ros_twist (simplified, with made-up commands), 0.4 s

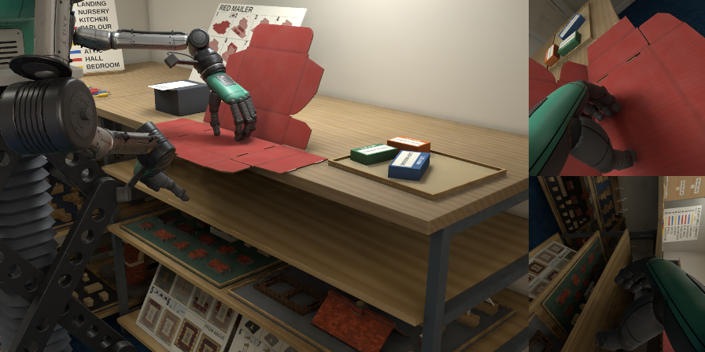R 281 -25 756, 66 12 -74, -12 99 6, 73, tips 15 3 125, 21 91 125, 4 91 125, -12 92 122, -27 92 108. L 478 21 837, 0 0 -100, -11 99 0, 57, tips 16 -11 124, 21 -83 125, 4 -82 125, -12 -84 121, -28 -86 109. Base. Camera -379 -1084 1205, 62 71 -32, 75 -66 -1

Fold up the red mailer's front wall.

right_twist: {linear: {x: 0.048, y: 0.023, z: -0.014}, angular: {x: -0.01, y: -0.01, z: 0.00}}
right_gripper: {position: 0.073}
right_thumb: {thumb_x: 0.000, thumb_y: 0.000, thumb_z: 0.000}
right_index: {index_x: 0.000, index_y: 0.000, index_z: 0.000}
right_middle: {middle_x: 0.000, middle_y: 0.000, middle_z: 0.000}
right_ring: {ring_x: 0.000, ring_y: 0.000, ring_z: 0.000}
right_little: {little_x: 0.000, little_y: 0.000, little_z: 0.000}
left_twist: {linear: {x: -0.001, y: 0.005, z: -0.016}, angular: {x: 0.00, y: 0.00, z: 0.00}}
left_gripper: {position: 0.057}
left_thumb: {thumb_x: 0.000, thumb_y: 0.000, thumb_z: 0.000}
left_index: {index_x: 0.000, index_y: 0.000, index_z: 0.000}
left_middle: {middle_x: -0.001, middle_y: -0.003, middle_z: 0.001}
left_ring: {ring_x: 0.000, ring_y: 0.000, ring_z: 0.000}
left_little: {little_x: 0.000, little_y: 0.000, little_z: 0.000}
cmd_vel: {linear: {x: 0.000, y: 0.000}, angular: {z: 0.000}}
